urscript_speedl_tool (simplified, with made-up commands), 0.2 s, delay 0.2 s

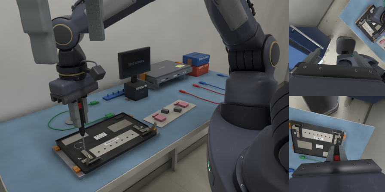R -173 290 510, 0 100 0, -51 0 -86, 15. L -81 44 268, 0 100 0, 21 0 98, 110. Base. Camera 435, -1 40 92, 100 2 0

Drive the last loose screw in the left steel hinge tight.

right: speedl(in_tool([0.001, 0.012, -0.001, 0.01, 0.01, -2.21]), a=5)
right: rq_move(255)
left: speedl(in_tool([0.000, 0.000, 0.000, 0.00, 0.00, 0.00]), a=5)
left: rq_move(0)
set_base([0.000, 0.000, 0.00])
